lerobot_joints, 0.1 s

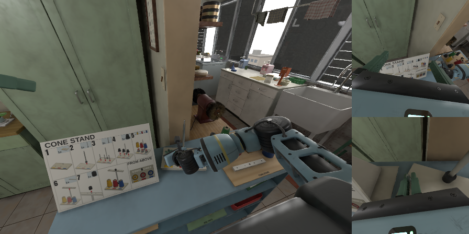R joints 92 35 -115 108 6 -54 -81, 542 -110 73, 79 22 -57, 27 -96 0, 7. L joints 15 130 28 124 -70 35 31, 433 234 531, 78 -34 -53, -43 -90 -5, 110. Torso joints 499. Base. Head -17 34. Camera 119 -25 602, 79 -24 -56, -29 -96 0
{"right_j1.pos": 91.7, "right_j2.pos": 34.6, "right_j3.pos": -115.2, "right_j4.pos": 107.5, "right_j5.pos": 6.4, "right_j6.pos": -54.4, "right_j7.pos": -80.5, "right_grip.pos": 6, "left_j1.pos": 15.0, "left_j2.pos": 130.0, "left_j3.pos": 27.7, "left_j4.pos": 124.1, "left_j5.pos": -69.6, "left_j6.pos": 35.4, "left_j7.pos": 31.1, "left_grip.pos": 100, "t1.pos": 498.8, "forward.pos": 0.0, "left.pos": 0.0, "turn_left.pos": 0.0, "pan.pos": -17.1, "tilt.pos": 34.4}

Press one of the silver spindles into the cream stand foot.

{"right_j1.pos": 91.2, "right_j2.pos": 34.1, "right_j3.pos": -115.9, "right_j4.pos": 106.2, "right_j5.pos": 7.7, "right_j6.pos": -53.2, "right_j7.pos": -80.8, "right_grip.pos": 0, "left_j1.pos": 15.4, "left_j2.pos": 130.1, "left_j3.pos": 28.4, "left_j4.pos": 123.5, "left_j5.pos": -69.0, "left_j6.pos": 35.8, "left_j7.pos": 30.6, "left_grip.pos": 100, "t1.pos": 496.5, "forward.pos": 0.0, "left.pos": 0.0, "turn_left.pos": 0.0, "pan.pos": -17.0, "tilt.pos": 34.4}
